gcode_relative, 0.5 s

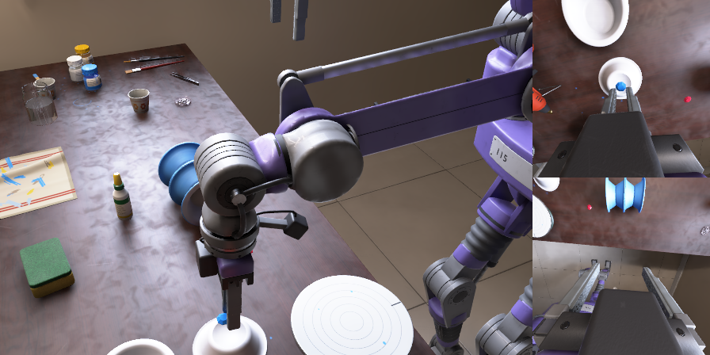R 481 -255 339, 0 0 -100, 0 -100 0, 80. L 715 73 76, 2 -1 -100, -13 -99 0, 18. Camera 848 476 630, -33 -73 -60, -91 41 1

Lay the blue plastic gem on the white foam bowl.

T2 G91 G1 X2.9 Y0.2 Z-8.9 A0.0 B0.0 C0.0 S16.0
